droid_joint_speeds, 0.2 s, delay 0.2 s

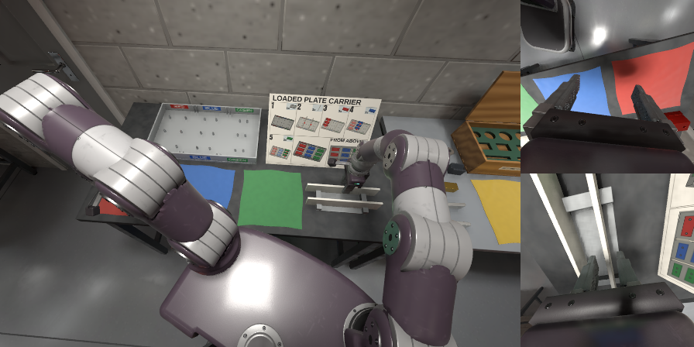R joints -15 65 12 70 0 33 81, 525 -59 70, 0 0 -100, 91 41 0, 35. L joints 88 27 32 100 0 21 -88, 73 547 163, 0 0 -100, 0 100 0, 94. Torso joints 832. Base. Camera 1 35 872, 45 24 -86, 48 -88 0

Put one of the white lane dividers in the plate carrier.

[0.00, 0.15, -0.01, -0.12, 0.00, -0.02, 0.00, 0.63, 0.00, 0.00, 0.00, 0.00, 0.00, 0.00, 0.00, 0.00, 0.000, 0.000, 0.000, 0.00]
